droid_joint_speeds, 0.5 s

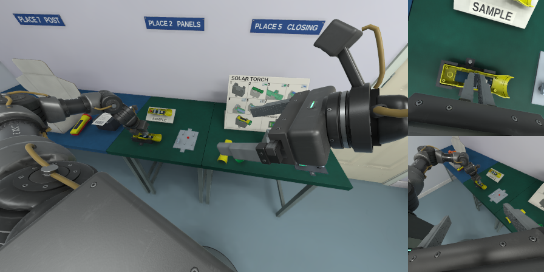R joints 112 17 -61 136 -60 -2 -39, 322 82 1249, 12 81 -57, 99 -12 4, 110. L joints 61 86 -79 99 -52 -16 -61, 444 638 854, 37 15 -92, 37 -93 0, 10. Torso joints 725. Camera 119 43 1423, 60 37 -71, 52 -85 0

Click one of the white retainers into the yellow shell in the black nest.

[0.00, 0.00, 0.00, 0.00, 0.00, 0.00, 0.00, 0.00, -0.06, -0.03, -0.03, -0.04, 0.10, -0.01, -0.02, 1.00, 0.000]
